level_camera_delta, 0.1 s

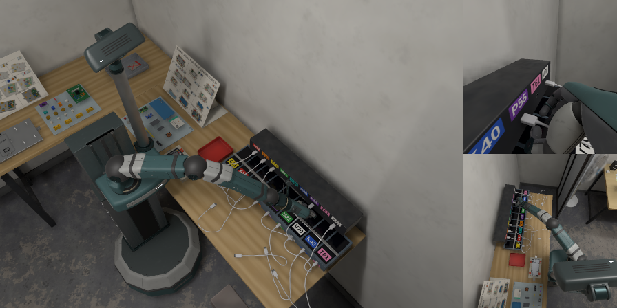R 312 1586 789, 52 74 44, 66 -1 -76, 11, tips 17 29 106, 17 66 108, 7 44 73. Base. Camera 1703, -2 82 57, 100 3 0

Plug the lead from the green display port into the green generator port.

R499494500500500500506t500496500i500504500m500500500
